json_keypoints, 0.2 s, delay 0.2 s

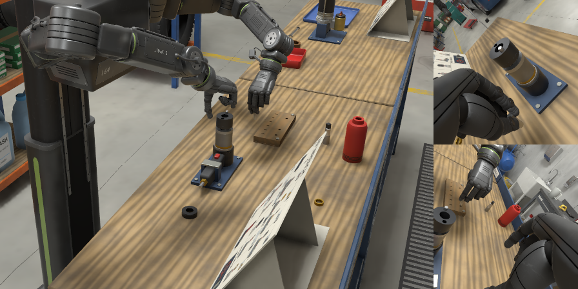R 436 -1 250, 3 17 -98, 46 87 17, 38, tips 12 5 104, 13 73 106, 6 36 62, -8 34 55, -18 33 50. L 418 246 143, 0 -2 -100, -1 100 -2, 0, tips 13 -34 105, 20 -46 106, 5 -40 105, -8 -34 51, -18 -34 46. Base. Camera 1070 -1224 920, -41 77 -49, 87 48 4
{"right": {"points": [432.8, -22.0, 368.6, 422.8, -26.5, 245.7, 449.1, 23.9, 255.2], "thumb": [12.2, 4.6, 104.5], "index": [12.7, 73.4, 105.6], "middle": [5.5, 36.4, 62.1], "ring": [-8.0, 33.5, 55.3], "little": [-17.8, 33.0, 49.9]}, "left": {"points": [417.3, 248.8, 262.6, 417.7, 256.2, 142.4, 417.8, 236.2, 142.8], "thumb": [13.1, -33.7, 104.6], "index": [20.5, -46.2, 106.1], "middle": [5.2, -40.3, 104.8], "ring": [-8.4, -34.2, 51.0], "little": [-18.1, -33.6, 45.7]}, "base": [0.0, 0.0, 0.000]}

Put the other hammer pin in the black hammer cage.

{"right": {"points": [432.7, -22.0, 368.6, 422.8, -26.6, 245.6, 449.2, 24.0, 255.2], "thumb": [12.2, 4.7, 104.5], "index": [12.8, 73.8, 105.5], "middle": [5.5, 36.4, 62.2], "ring": [-8.1, 33.6, 54.8], "little": [-17.4, 33.3, 49.3]}, "left": {"points": [389.0, 157.9, 331.3, 389.5, 160.5, 210.9, 389.4, 140.5, 212.2], "thumb": [13.5, -39.1, 103.0], "index": [19.4, -42.1, 104.7], "middle": [5.1, -39.3, 104.7], "ring": [-8.5, -34.4, 50.8], "little": [-17.8, -33.4, 46.4]}, "base": [0.1, 0.1, 0.000]}
